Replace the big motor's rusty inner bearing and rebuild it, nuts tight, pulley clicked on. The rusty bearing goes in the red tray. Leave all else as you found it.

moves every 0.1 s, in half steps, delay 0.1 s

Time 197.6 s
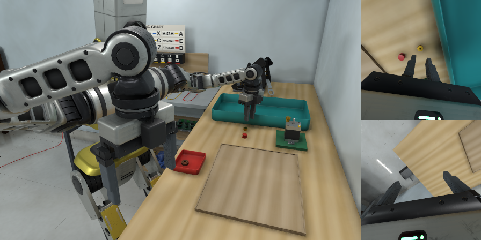C525 R482571339500600500568500573110e414539348 L573630524501600500571499571026e514598562

L495520502499462502500
L499510502500484500500
L500502500500496500500
L500500500
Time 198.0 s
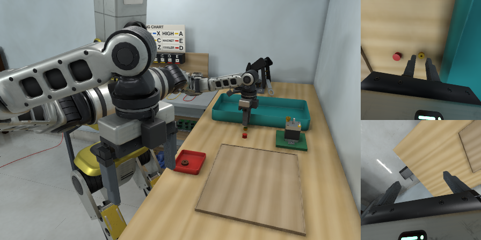C525 R482571339500600500568500573110e414539348 L572634525500600500552500585026e513599561

hold
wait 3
L500502500
hold
hold
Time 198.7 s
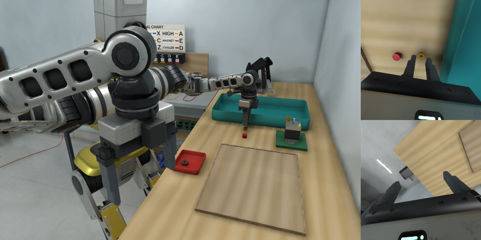C525 R482571339500600500568500573110e414539348 L572634525500600500552500586026e513599561

hold
L500512500
L500524500
L499532502
L500532500
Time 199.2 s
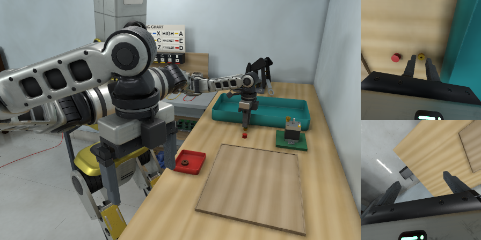C525 R482571339500600500568500573110e414539348 L572637525500600500552500586026e512600561

L500520500
L500508500
hold
hold
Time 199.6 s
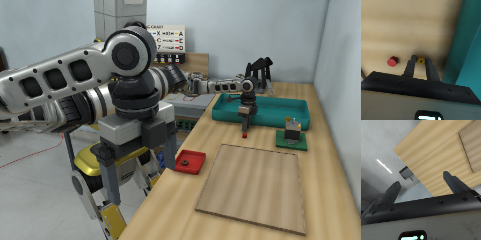C525 R482571339500600500568500573110e414539348 L572641525500600500552500586026e511601561

hold
L500500500500500500474
hold
hold
hold
